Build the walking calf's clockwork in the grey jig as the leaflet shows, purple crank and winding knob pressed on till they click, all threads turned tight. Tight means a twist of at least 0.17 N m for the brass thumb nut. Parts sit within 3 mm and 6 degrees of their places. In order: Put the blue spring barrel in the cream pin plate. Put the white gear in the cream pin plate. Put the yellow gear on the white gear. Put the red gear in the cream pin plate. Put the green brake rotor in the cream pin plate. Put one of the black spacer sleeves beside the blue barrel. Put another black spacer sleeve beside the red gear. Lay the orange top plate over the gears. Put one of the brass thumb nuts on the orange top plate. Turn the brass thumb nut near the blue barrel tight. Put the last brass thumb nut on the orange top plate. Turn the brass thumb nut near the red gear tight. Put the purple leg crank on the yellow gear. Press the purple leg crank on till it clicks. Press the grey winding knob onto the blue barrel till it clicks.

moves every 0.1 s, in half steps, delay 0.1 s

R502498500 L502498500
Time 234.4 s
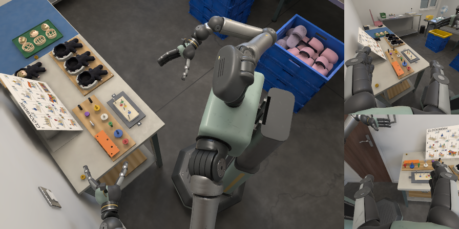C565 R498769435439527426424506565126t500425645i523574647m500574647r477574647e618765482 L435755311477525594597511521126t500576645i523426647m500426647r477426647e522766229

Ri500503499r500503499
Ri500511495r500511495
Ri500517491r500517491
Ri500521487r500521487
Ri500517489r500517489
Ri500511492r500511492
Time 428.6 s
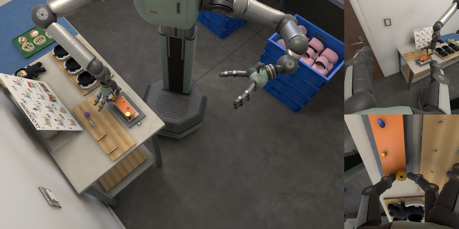C565 R415823428501600500424501435022t500479645i523603629m500519647r477601630e365705458 L556727384408525470471510595126t500576645i523426647m500426647r477426647e631738477

Rt500505499i500498502m500493498r500500499
Rt500509496i500494505m500486494r500497502
R498500502500506500500t500513495m500481492r500494505
R498500502500544500500i500494505r500494505
R500498502500584500500t500513495i500494505m500481493r500495503
R500498502500602500500i500494505r500496502e496512506
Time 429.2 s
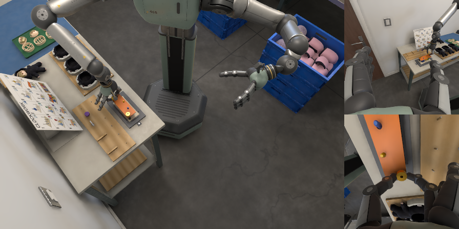C565 R415823428500600500412501453018t500481645i523597634m500517646r477593637e365707459 L556727384408525470471510595126t500576645i523426647m500426647r477426647e631738477

R500498502500608500500i500493505r500497502
R500498502500610500500i500494504r500493504
R500498502500608500500
R498498502500606500500i500496502r500495503e500512504
R500498502500606500500i500496502r500496502
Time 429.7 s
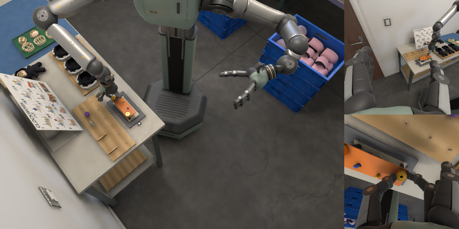C565 R415823428500600500413500549018t500481645i523588640m500517646r477585642e364710462 L556727384408525470471510595126t500576645i523426647m500426647r477426647e631738477

R500498500500608500500
R500498502500608498500i500496502r500497501
R500498502500608500500i500496502r500497501e498508504
R500498502500608500500
R500498500500606500500i500496502r500497501
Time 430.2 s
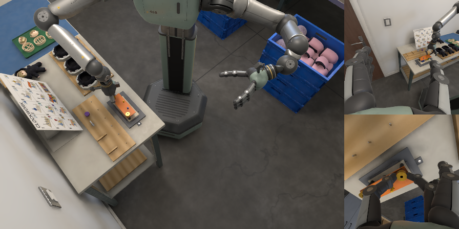C565 R416823428500600500495500600018t500481645i523582643m500517646r477580644e363714463 L556727384408525470471510595126t500576645i523426647m500426647r477426647e631738477

R500498502500606500500
R500498502500608500500
R500498502500608500500e498508504
R500498502500610500500
R500498502500608500500
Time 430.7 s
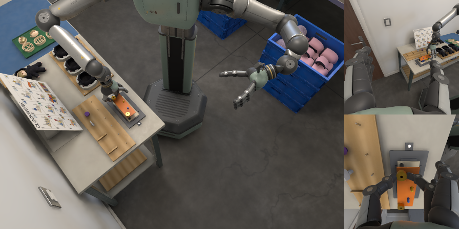C565 R416823428500600500582500557018t500481645i523579645m500517646r477578645e362717465 L556727384408525470471510595126t500576645i523426647m500426647r477426647e631738477

R500500502500606500500
R500498502500600500500t500510497i500499500m500486495e500506502
R502498502500564500500t500503499m500495499
R502498502500524500500t500499500i500501500m500501500
Ri500501500
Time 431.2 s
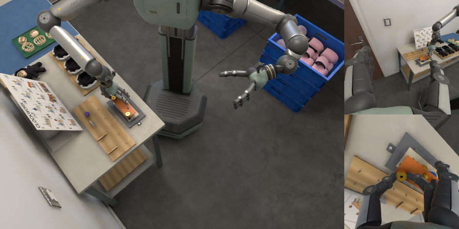C565 R416823428500600500599500483020t500480645i523578645m500517646r477578645e362719466 L555727384408525470471510595126t500576645i523426647m500426647r477426647e631738477

Rm500501500
Rt500500499m500501500
Rt500498500m500503500
Rt500498499
Rm500503500
R498500502500472500500
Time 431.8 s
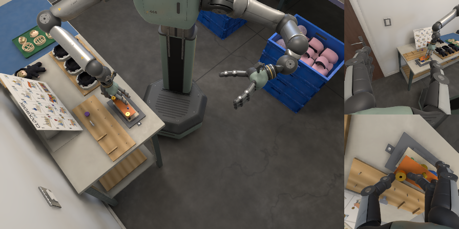C565 R416823428500600500598500483026t500477645i523580645m500520646r477578645e362719466 L556727384408525470471510595126t500576645i523426647m500426647r477426647e631738477

R498500502500428500500
R498498502500400500500i500503499r500503499
R498498502498394500500i500512493m500501500r500512493
R498500502498394498500t500500501i500516490r500514492e500482494
R498500502500394500500i500514490r500514492
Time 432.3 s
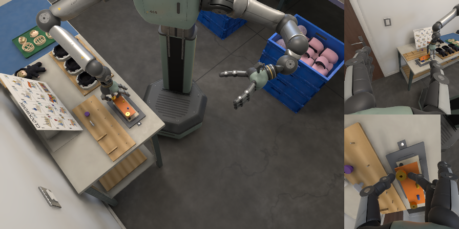C565 R416823428500600500584500554028t500476644i523586642m500522646r477584642e362718466 L556727384408525470471510595126t500576645i523426647m500426647r477426647e631738477

R498498502500392500500i500511492r500511493
R500500504500392500500i500508493r500509494
R498500504500392500500i500506495r500508494
R498498502498392500500e504488492
R498498502498394500500r500503497
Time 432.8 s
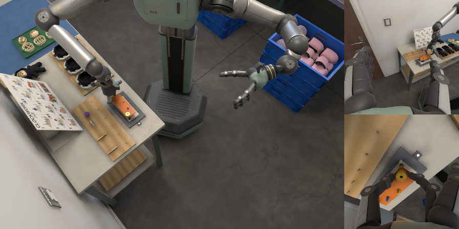C565 R416823428500600500488500599029t500476645i523602630m500522647r477601630e363714463 L556727384408525470471510595126t500576645i523426647m500426647r477426647e631738477

R500500502500394500500
R500500502500394500500t500499500e506486488
R498500502500392500500r500503497
R498498502500392500500r500503498
R498498504500394500500e504482490
